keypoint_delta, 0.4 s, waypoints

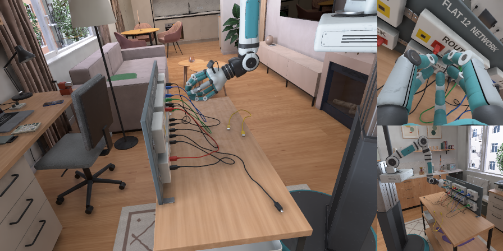R -20 332 873, -91 41 -7, 5 28 96, 25, tips 0 -20 147, 19 -6 146, 12 17 146, -12 17 146, -19 -6 146. Base. Camera 1410, -4 48 87, 100 9 0

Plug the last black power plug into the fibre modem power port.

R526488495510507477500504478t500500500i500500500m500500500r500500500l500500500 B500500500
